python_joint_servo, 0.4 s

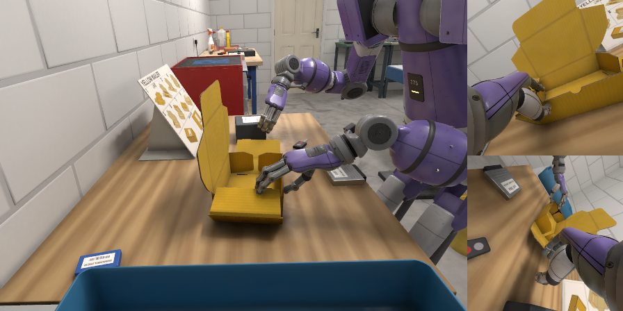R joints 2 36 18 131 66 -72 -65, 361 -258 886, 39 -9 -92, 33 94 5, 41, tips 15 19 124, 21 75 125, 4 75 125, -12 76 122. L joints 11 23 -15 129 6 -54 24, 434 124 861, 32 -18 -93, -93 12 -34, 47, tips 19 -46 120, 21 -104 125, 7 -113 124, -13 -113 120. Torso joints 456. Base. Camera 650 695 1210, -16 -90 -39, -98 19 -4
right.servo_j([0.028, 0.624, 0.316, 2.289, 1.156, -1.264, -1.139])
right.gripper.move(0.041)
right.move_thumb(0.015, 0.019, 0.124)
right.move_index(0.021, 0.075, 0.125)
right.move_middle(0.004, 0.075, 0.125)
right.move_ring(-0.012, 0.076, 0.122)
left.servo_j([0.200, 0.406, -0.269, 2.255, 0.112, -0.940, 0.420])
left.gripper.move(0.047)
left.move_thumb(0.019, -0.046, 0.120)
left.move_index(0.021, -0.104, 0.125)
left.move_middle(0.007, -0.113, 0.124)
left.move_ring(-0.013, -0.113, 0.120)
torso.move(0.456)
base.move(0.000, 0.000, 0.000)

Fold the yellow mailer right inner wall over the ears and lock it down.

right.servo_j([-0.001, 0.577, 0.259, 2.177, 1.138, -1.165, -1.264])
right.gripper.move(0.048)
right.move_thumb(0.015, 0.015, 0.124)
right.move_index(0.021, 0.078, 0.125)
right.move_middle(0.004, 0.078, 0.125)
right.move_ring(-0.012, 0.079, 0.122)
left.servo_j([0.214, 0.406, -0.273, 2.232, 0.134, -0.960, 0.422])
left.gripper.move(0.044)
left.move_thumb(0.020, -0.048, 0.120)
left.move_index(0.021, -0.106, 0.124)
left.move_middle(0.005, -0.109, 0.125)
left.move_ring(-0.012, -0.102, 0.123)
